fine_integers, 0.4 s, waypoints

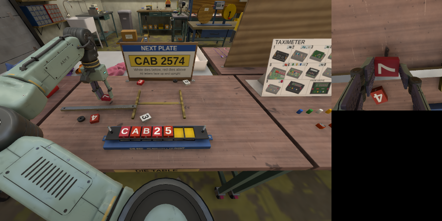R 706 305 68, 0 0 -100, -9 -100 0, 45. Base. Head 0 45. Camera 238 0 420, 71 0 -71, 0 -100 0
70643,30548,6832,-31344,1476,23,4514,0,0,0,-24,7833

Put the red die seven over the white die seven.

66024,22731,9269,-30735,6085,92,3521,5,-5,0,-27,7831
